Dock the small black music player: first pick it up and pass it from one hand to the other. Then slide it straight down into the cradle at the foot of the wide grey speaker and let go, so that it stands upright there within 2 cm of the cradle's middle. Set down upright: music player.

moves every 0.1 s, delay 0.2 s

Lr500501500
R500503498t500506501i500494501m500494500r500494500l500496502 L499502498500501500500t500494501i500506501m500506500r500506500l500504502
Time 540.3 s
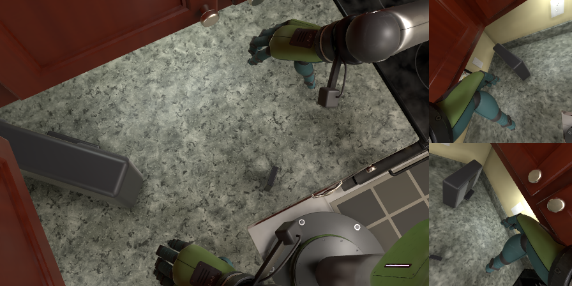C575 R532699333500600500411500545096t515488623i521606624m504606625r487607622l472604602e621691357 L497693246500600499590500456096t515512623i521394624m504394625r487393622l472396602e523672153

R500509495t500511501i500489501m500488500r500488500l500491504 L498506495501502501500t500489501i500511501m500512500r500512500l500509504
R499518489500499500500t500511501i500488501m500488500r500488500 L495513490502505503500t500488501i500512501m500512500r500512500
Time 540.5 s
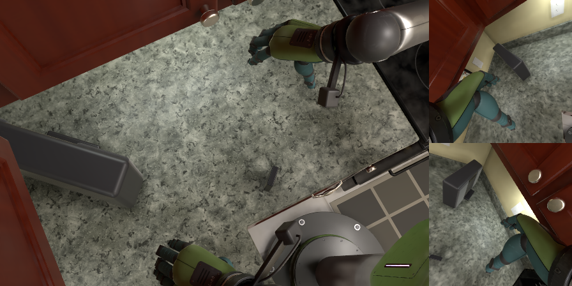C575 R532699333500600500411500545096t515488623i521605624m504606625r487607622l472604602e621691357 L497693246500600499590500456096t515512623i521395624m504394625r487394622l472396602e523672153

R498528483500498500500t500512500i500488500m500488500r500488500l500496502 L492520486502508505500t500491500m500506500r500506500
R498537478501497500500t500512500i500489500m500488500r500488500l500495503 L490526483502511506500t500488501i500505501m500502500r500505500l501504502
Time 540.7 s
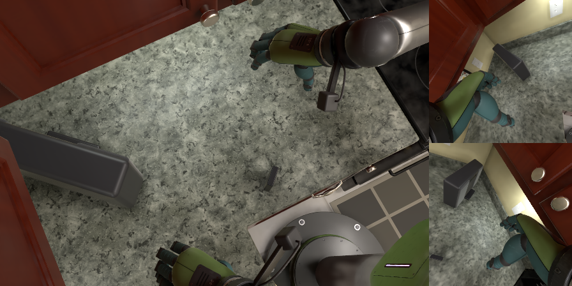C575 R532702331500600500411500545086t515496624i521597626m504598625r487598622l472598605e621692357 L497695245499600500589502454086t515504624i521403626m504402625r487402622l472402605e523674152

R499544474501497500500t500512500i500489500m500488500r500488500l501490503 L488530484502513507500t500498500i500501500m500503500r500503500l501504502
R499547472500497499500t500512500i500489500m500488500r500489500l501488503 L488531489501515508500t500494500i500502500m500502500r500504500
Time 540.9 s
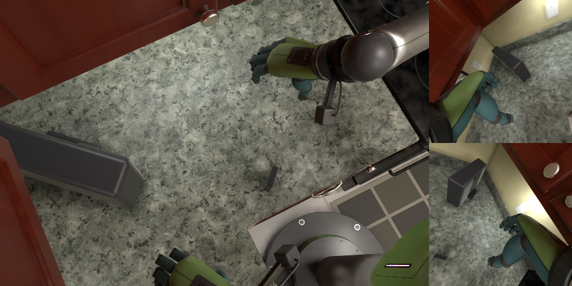C575 R531709327500600500410500543073t515503624i521590626m504591625r488591622l472596606e620695358 L494700241495600502585506448077t515498624i521407626m504406625r488406622l472404606e520682148

R500548473500497499500t500510500i500496500m500498500r500495500l500490501e493519501 L489529495501515508500t501483499i500508500m500505500l500502501
R501548475501497500500t500500499m500499500l500498500e494518501 L490525502500515508500t500501500i500502500m500503500
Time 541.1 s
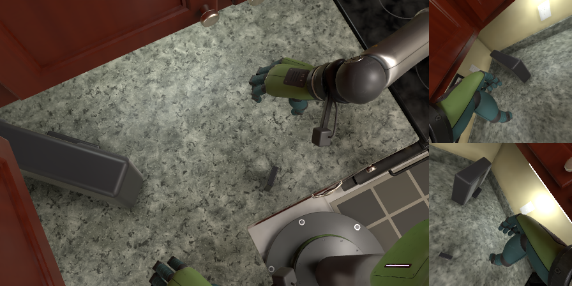C575 R531719321500600501409500541058t515510624i521583626m504583625r488583622l473589609e619699359 L492706238489599505579512439071t515495625i521409626m504407625r488408622l473407608e514698145

R503548476501497500500t500499500i500499500m500499500r500498500l500496500 L491522506499515508500
R504548476500496499500t501511499i500491499m500494499 L493520510498514509500i500497499
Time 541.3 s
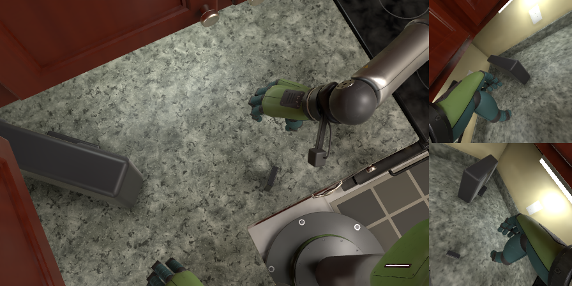C575 R531729315500600501408500539049t515516624i521579626m504581625r488580622l473583609e617704359 L489712238484598508570517431059t516486625i521413626m504410625r488410622l473408608e507716148

R504548477500496499500t500502501i500497500m500497500l500498500 L494518514498513509500
R506548478501496500500t500508499i500496499m500497499l500499500 L495516518497513508500
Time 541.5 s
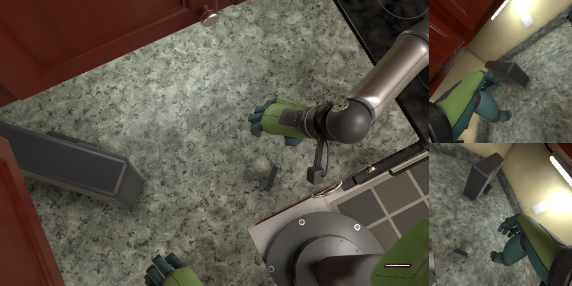C575 R532740310501600502407500536050t515514624i521579626m504580625r488579622l473582609e616708359 L487716239478597509561521423067t515493625i521412626m504411625r488410622l472408608e504729153

R508548480501496500500t499495500i500503500m500501500e495523499 L495516521496514508500
R507544484500497500500e497521499 L496514522497513509500
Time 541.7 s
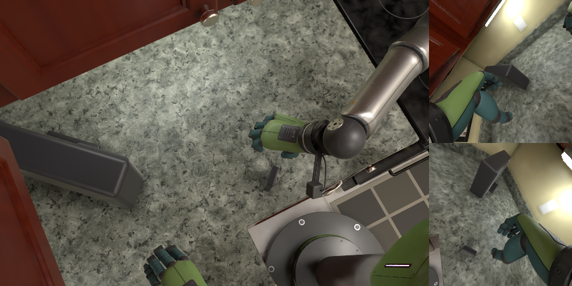C575 R533750305501600502406500533041t515520624i521575625m504577625r488578622l473580609e614714359 L486720243473596510551523417069t515495625i521411625m504411625r488410622l472408608e503736155

R506539488500497500500 L498512521498511508500
R504529493 L499510517498508506500
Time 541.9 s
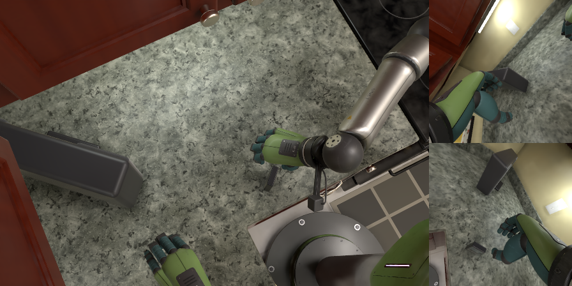C575 R535760301501600503405500531041t515520624i521575625m504577625r488578622l473580609e613719358 L485723248468594510541523412070t515495625i521411625m504411625r488410622l472408608e503736156

R502519497 L499506512499505504500
R501509499 L499503506500503502500
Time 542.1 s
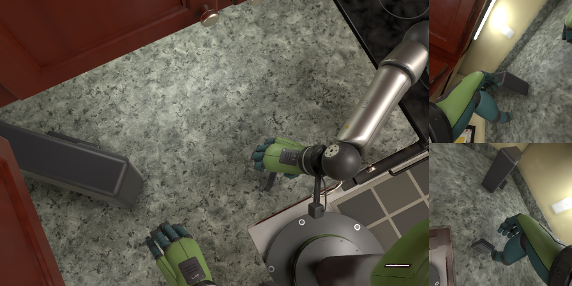C575 R536768298501600503404500529045t515517624i521577625m504578625r488578622l473580609e612723358 L484726252464593511533523408070t515495625i521411625m504411625r488410622l472408608e503736155

hold
hold
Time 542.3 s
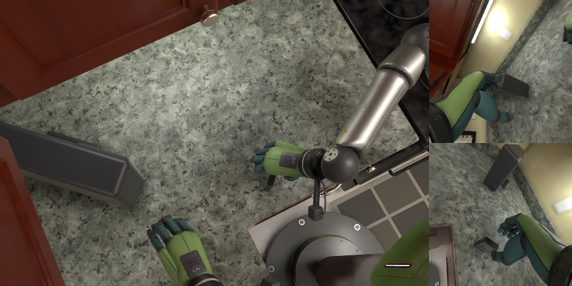C575 R536772298501600503404500529046t515516624i521577625m504578625r488578622l473580609e612726358 L484727254462592511529523407070t515495625i521411625m504411625r488410622l472408608e503734155

L500500500500500500500
hold
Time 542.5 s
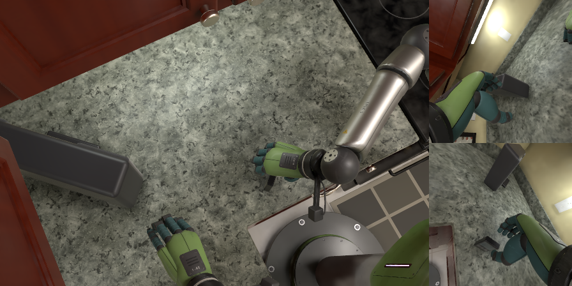C575 R537772298501600503404500528046t515516624i521577625m504578625r488578622l473580609e612727358 L484727254462592512528524407070t515495625i521411625m504411625r488410622l472408608e503734155

R499501501t500502500i500498500m500498500r500498500l500498500
R499507501t501505500m500499500
R500514501t500502500i500499500m500498500
R500520500t500505500i500498500
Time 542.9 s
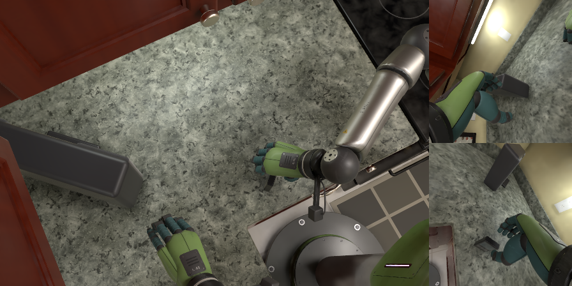C575 R536772298501600503404500529045t515516624i521577625m504577625r488577622l473580609e612727358 L484727254462592512528524407070t515495625i521411625m504411625r488410622l472408608e503734155

R500524500t500499500i500500501
R500521500
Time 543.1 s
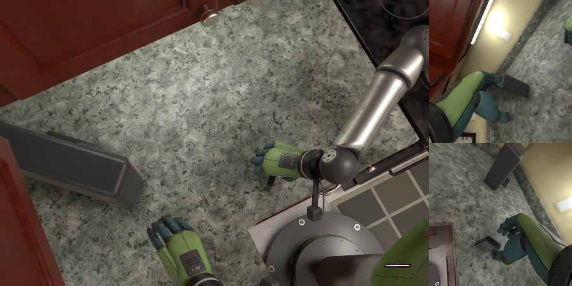C575 R536775298501600503404500529041t515519624i521575625m504576625r488576622l473578609e613729358 L484727254462592512528524407070t515495625i521411625m504411625r488410622l472408608e503734155

R500516500i500501500e501505499
R500508500
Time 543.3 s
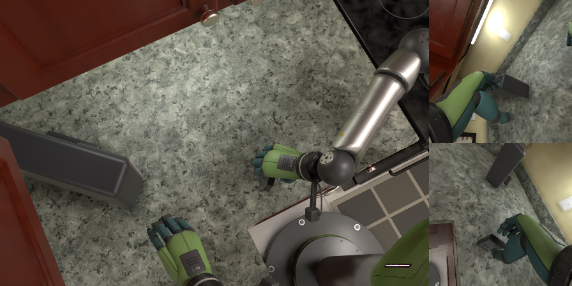C575 R536780298501600503404500528039t515521624i521574625m504575625r488576622l473578609e613732358 L484727254462592512528524407070t515495625i521411625m504411625r488410622l472408608e503734155

hold
hold
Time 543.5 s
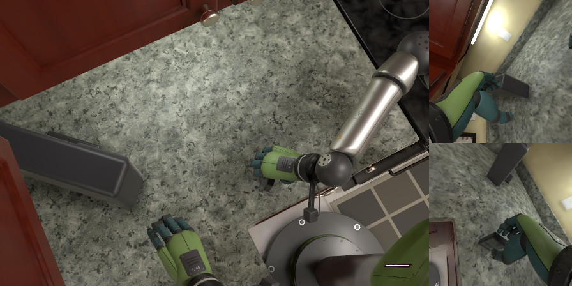C575 R536784298501600503404500529041t515519624i521575626m504575625r488576622l473578609e613733358 L484727254462592512528524407070t515495625i521411625m504411625r488410622l472408608e503734155

Rt501508500i500497500m500497501
Rt500507501i502497501m499497501
Rt500508501i502497501m499497501
